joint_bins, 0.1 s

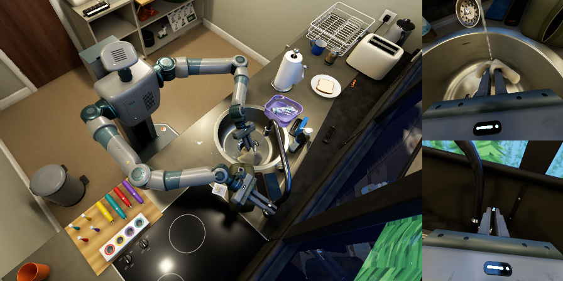R joints 93 9 -77 57 -150 44 -128, 995 -4 1109, 95 19 -23, 21 -98 5, 11. L joints 87 55 -89 113 53 -60 56, 731 271 864, 68 -14 -72, -20 -98 0, 10. Torso joints 556. Base. Camera 921 -348 2065, -30 37 -88, 73 68 4

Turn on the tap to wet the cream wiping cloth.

128 128 128 128 128 128 128 12 128 128 128 128 128 128 128 12 128 128 128 128
